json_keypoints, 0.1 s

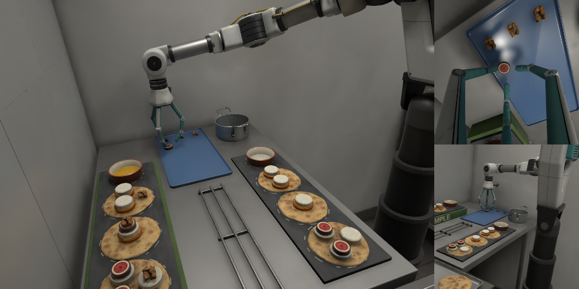R 607 -527 42, 0 0 -100, -48 88 1, 48, tips 0 -30 199, 26 15 199, -26 15 199. Base. Camera 757 447 499, -30 -84 -45, -93 37 -7
{"arm": {"points": [607.2, -527.6, 161.6, 623.1, -556.9, 41.4, 590.6, -497.2, 41.8], "thumb": [0.0, -30.5, 199.2], "index": [26.2, 14.9, 199.4], "middle": [-26.3, 15.5, 199.2]}, "base": [0.0, 0.0, 0.000]}

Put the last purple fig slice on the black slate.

{"arm": {"points": [609.8, -536.7, 158.6, 626.0, -567.2, 38.7, 593.7, -507.5, 38.4], "index": [26.9, 14.3, 199.3], "middle": [-26.1, 15.2, 199.1]}}
